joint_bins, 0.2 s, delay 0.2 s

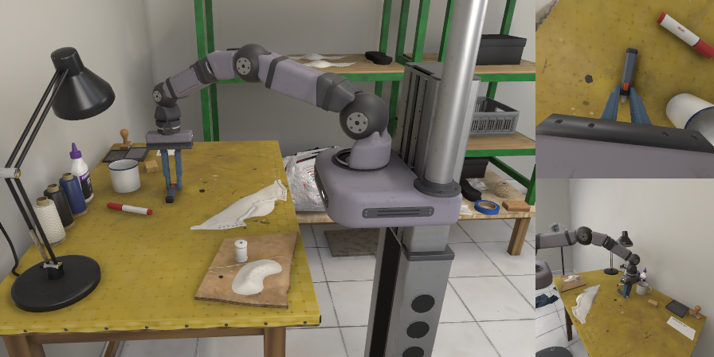R joints 31 65 52 4 65 -124, 547 -270 16, 0 8 -100, 100 2 0, 21. Torso joints 744. Camera 317 886 563, -4 -91 -42, -100 5 0

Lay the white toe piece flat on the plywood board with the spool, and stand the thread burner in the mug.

126 119 137 125 124 130 26 128
